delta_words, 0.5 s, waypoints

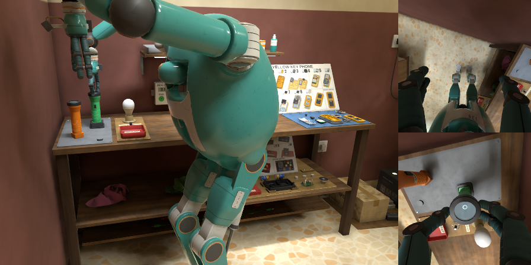R -496 325 1538, -1 100 -1, -14 1 99, 50, tips 0 -34 145, 12 33 146, -12 33 147. L -332 132 923, 0 100 0, -48 0 88, 126, tips 0 75 145, 12 -74 147, -12 -74 147. Base. Camera 1221, 1 32 95, 100 -2 0

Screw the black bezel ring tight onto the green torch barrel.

R right 1 tipnear 1 cw 63 close 15t500514497i500488498m500488498 L right 0 B500500500
